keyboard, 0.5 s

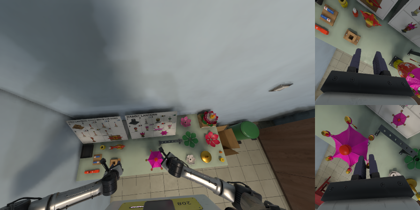R 53 832 -40, -28 93 24, 65 0 76, 12. L -279 818 -89, -18 91 37, 90 0 45, 34. Base. Camera 1058, 0 91 40, 100 0 0

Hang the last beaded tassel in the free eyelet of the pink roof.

R> f16 x4
